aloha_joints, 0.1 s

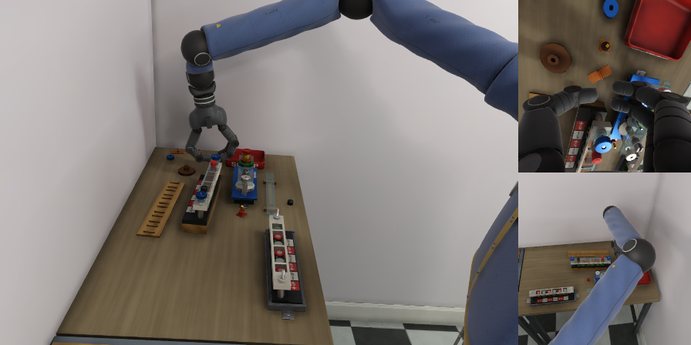R joints 111 19 -133 72 -74 31 -82, 907 -252 64, -14 -11 -98, -76 -62 18, 20, tips 0 -22 158, 15 21 160, -15 21 160. Torso joints 590. Base. Camera 265 726 611, 40 -80 -45, -87 -48 8
[1.940, 0.336, -2.315, 1.257, -1.284, 0.544, -1.440, 0.13, 0.000, -0.022, 0.158, 0.015, 0.021, 0.160, -0.015, 0.021, 0.160, 0.590, 0.000, 0.000, 0.000]

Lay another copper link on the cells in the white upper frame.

[1.936, 0.335, -2.317, 1.253, -1.281, 0.543, -1.445, 0.13, 0.000, -0.022, 0.158, 0.015, 0.021, 0.160, -0.015, 0.021, 0.160, 0.590, 0.000, 0.000, 0.000]
